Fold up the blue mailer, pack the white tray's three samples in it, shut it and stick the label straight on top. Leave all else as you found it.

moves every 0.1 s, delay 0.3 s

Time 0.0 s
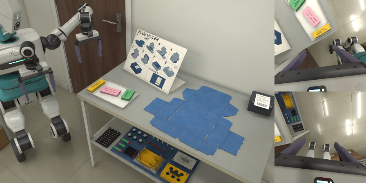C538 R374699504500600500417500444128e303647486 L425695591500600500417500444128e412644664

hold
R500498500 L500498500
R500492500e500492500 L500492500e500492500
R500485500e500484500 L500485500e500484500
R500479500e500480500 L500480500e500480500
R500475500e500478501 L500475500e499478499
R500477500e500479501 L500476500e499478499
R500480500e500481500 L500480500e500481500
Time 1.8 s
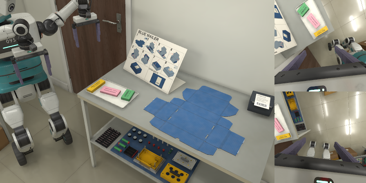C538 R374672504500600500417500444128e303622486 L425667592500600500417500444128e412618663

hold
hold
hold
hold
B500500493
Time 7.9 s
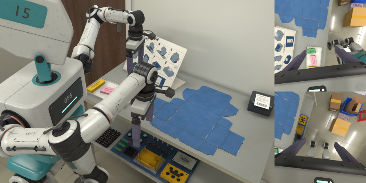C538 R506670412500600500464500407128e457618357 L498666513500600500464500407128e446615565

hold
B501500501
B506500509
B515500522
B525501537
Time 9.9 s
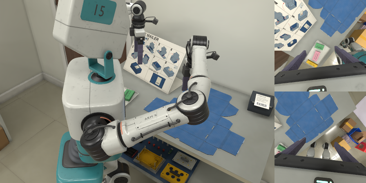C538 R557670461500600500513500401128e541618389 L501665546500600500513500401128e431615566

B500500561
B500500562
B501500557
B501500546
B500500531
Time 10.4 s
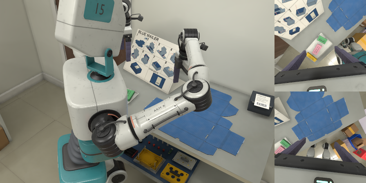C538 R550670480500600500531500405128e547618404 L480665553500600500531500405128e410615561

B500500514
R501499499 L501499499
R501500499
hold
hold
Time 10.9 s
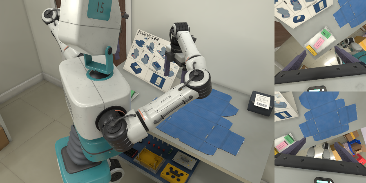C538 R544670493500600500543500410128e551618419 L465665556500600500543500410128e392615554

hold
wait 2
R499500500
R497501501501502502500
R495502503501504504500
R492503504501506506500
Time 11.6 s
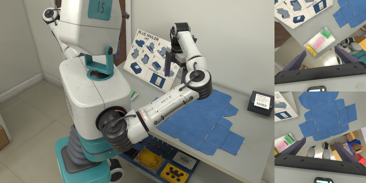C538 R545670492500600500542500409128e551618419 L466665556500600500542500409128e393614555

R489504505502508507500
R486504506503510509500e503504497
R483504508503512512500e503504498
R480503510502514515500e504508498
R478502511502516517500e506512497
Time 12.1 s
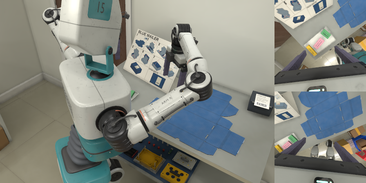C538 R541671494492600503534505406128e552620419 L466665556500600500542500409128e393614554

R477500512501519519500e506512496
R475497513500521522500e506513496
R475493515498523524500e506514496
R476489517496524526500e505514496
R478485518495525529500
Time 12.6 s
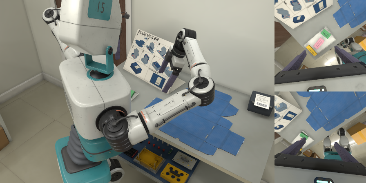C538 R530672499466593513502514401128e555625417 L466665556500600500542500409128e393614555

R481480519492527532500
R486475521489527535500
R492472522487527537500e506520493
R499470523485527540500e506519491
R508468523482526543500e504519490
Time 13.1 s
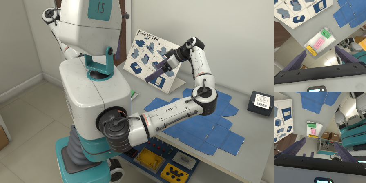C538 R517665509433568530453492412128e558633415 L466665556500600500542500409128e393615554

R518468523480525547500e505522491
R529467523479523549500
R539471522478521552500
R549480521476518555500
R559485518477516558500
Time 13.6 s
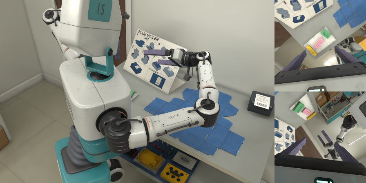C538 R519648522419520556451426455128e560644411 L466665556500600500542500409128e393615554

R566494514478514560500
R572505510479511562500
R577517506481509564500
R579529501483509565500
R577540495486508566500
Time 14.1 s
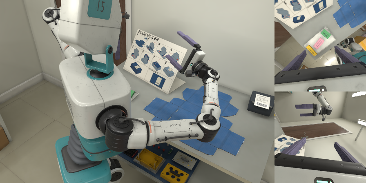C538 R548638532448475582543410500128e561658405 L466665556500600500542500409128e393614555

R574550491489508567500
R573556489491509566500
R567551488491512561500
R555541488491513553500
R541534488491512547500
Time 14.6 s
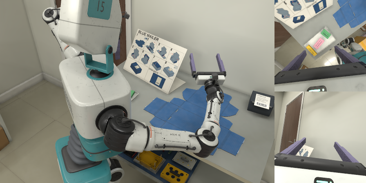C538 R591656531503470595599516502128e559670398 L466665556500600500542500409128e393614555

R531534486491512544500
R520535484492512542500
R511534482492511540500
R506532478490511534500
R505526473488510525500
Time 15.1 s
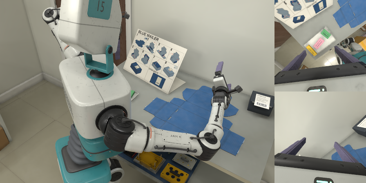C538 R619679524538509592536590476128e560667394 L466665556500600500542500409128e393614555

R506521467485508517500
R506516464484506511500
R505514463484505509500
R503511463485504508500
R501508464486504507500
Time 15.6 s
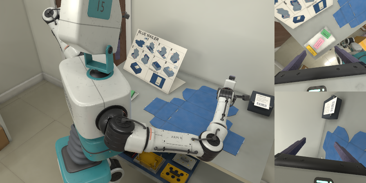C538 R623695510539549578476587457128e561664391 L466665556500600500542500409128e393614555

R499506466487504507500
R498504468488504507500
R497503470489503506500
R496502473491503505500e501496495
R496501476492503505500e500497495
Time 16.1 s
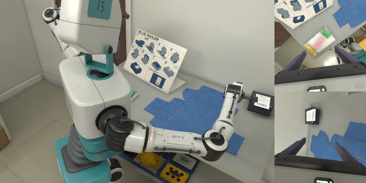C538 R624700492536572559461570440128e563657386 L466665556500600500542500409128e393614555

R497500480493502505500e500497498
R497499484495501504500
R497500487496501503500
R499499491497501501500
R499500495498501501500
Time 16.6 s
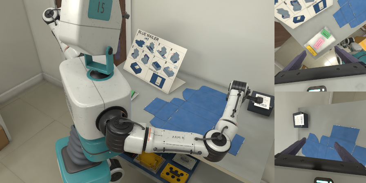C538 R622701476530585542449552431128e563654383 L466665556500600500542500409128e393615555

hold
R500500499
hold
R500500500
hold
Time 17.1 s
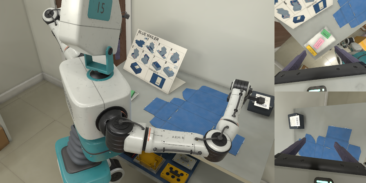C538 R621701471528588538447547430128e563653383 L466665556500600500542500409128e393615555

hold
L501502501499500499500
L503506502498501498500
L505509503497502498500e501515509
L506512503496502497500e502521512
L509516503495503497500e503526514
L512519502494504496500e508529515
L516521500494505496500e511532516
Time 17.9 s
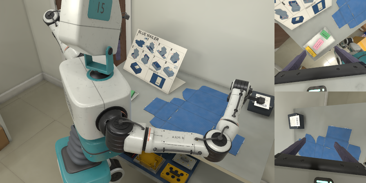C538 R621701471528588538447547430128e563653382 L467667557502600497541496409128e393618557

L521523498494507496500e516536518
L525525494494509496500e522536518
L529525490495511496500e528535518
L533524486496513497500e534536517
L536523482497514497500e541531515
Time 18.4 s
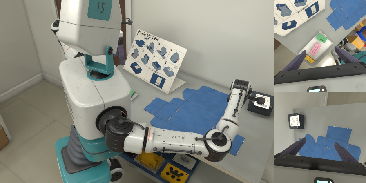C538 R621701471528588538447547430128e563653382 L475678557509598485532483407128e398635565

L539522478499516497500e544525511
L540518475501517498500e548521509
L540515472502518498500e552515505
L538512471504518498500e552511501
L536510470506518498500e551503498
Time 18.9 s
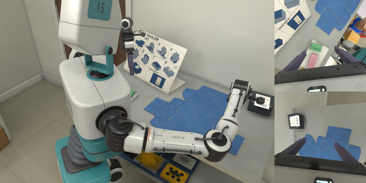C538 R621702471528588538447547430128e563653382 L494691549509597475506475403128e419654574

L533508471508518498500e549500495
L530505473509517498500e547495492
L527503475510516498500e542491491
L523502478510515497500e539490488
L520501481509513498500e533491488
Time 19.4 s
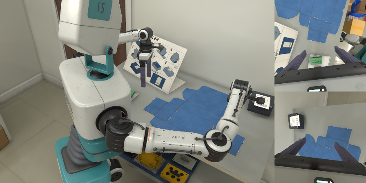C538 R621701471528588538447547430128e563653382 L513698534503598481474482405128e449658573

L516500484509511498500e526489490
L513499488508509498500e522489490
L510499491506507499500e515492493
L506499494504504499500e511495494
L503500497502502499500e504498498
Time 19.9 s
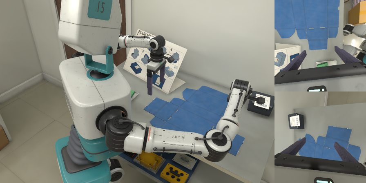C538 R621701471528588538447547430128e563653382 L527699521503600501446502416128e469653567

hold
hold
hold
hold
R504510503500500500460 L496511494499500501460e497496502
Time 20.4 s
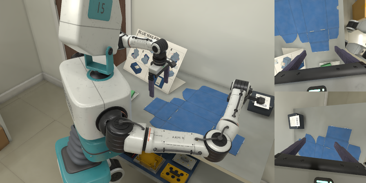C538 R621701471528588538447547430128e563653382 L530699518505600507440509421128e475650564

R507519506500500500460 L491521489498500502460e498499501
R508523507500500500460 L490525488497500502460e496507502
R508523507 L490525487497500502460
R508520508500500499460 L489524487497500502460
R507523507499500499460 L489525487497500502460
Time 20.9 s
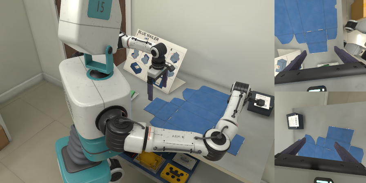C538 R623707473528588538447547430127e563654384 L527705515503600505440506420113e474649565

R508522507500500500460 L490524487497500502460
R509522507500500500460 L490524486497500502460
R509521507500500499460 L490524487497500502477
R508521507500500499479 L490524487497500502500
R506521506 L491523489
